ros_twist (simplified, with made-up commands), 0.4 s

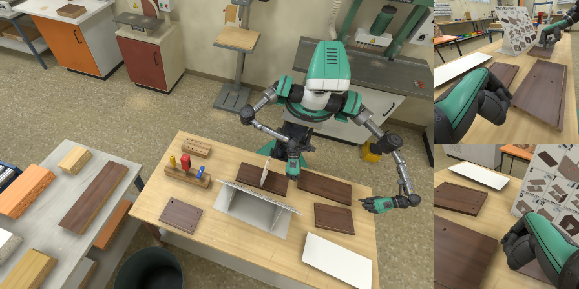R 555 30 74, 1 41 -91, 100 0 1, 0, tips 21 44 80, 17 47 124, 7 43 74, -10 41 67, -22 39 60. L 566 381 74, -27 -56 -79, -74 64 -21, 0, tips 21 -44 80, 18 -48 125, 6 -44 74, -10 -41 66, -22 -39 60. Base. Camera 1310 -230 1209, -57 -19 -80, -35 94 3

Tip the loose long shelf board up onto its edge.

right_twist: {linear: {x: 0.000, y: 0.000, z: 0.000}, angular: {x: 0.00, y: 0.00, z: 0.00}}
right_gripper: {position: 0.000}
right_thumb: {thumb_x: 0.000, thumb_y: 0.000, thumb_z: 0.000}
right_index: {index_x: 0.000, index_y: 0.000, index_z: 0.000}
right_middle: {middle_x: 0.000, middle_y: 0.000, middle_z: 0.000}
right_ring: {ring_x: 0.000, ring_y: 0.000, ring_z: 0.000}
right_little: {little_x: 0.000, little_y: 0.000, little_z: 0.000}
left_twist: {linear: {x: 0.001, y: 0.005, z: -0.003}, angular: {x: 0.00, y: 0.01, z: 0.01}}
left_gripper: {position: 0.000}
left_thumb: {thumb_x: 0.000, thumb_y: 0.000, thumb_z: 0.000}
left_index: {index_x: 0.000, index_y: 0.000, index_z: 0.000}
left_middle: {middle_x: 0.000, middle_y: 0.000, middle_z: 0.000}
left_ring: {ring_x: 0.000, ring_y: 0.000, ring_z: 0.000}
left_little: {little_x: 0.000, little_y: 0.000, little_z: 0.000}
cmd_vel: {linear: {x: 0.000, y: 0.000}, angular: {z: 0.000}}
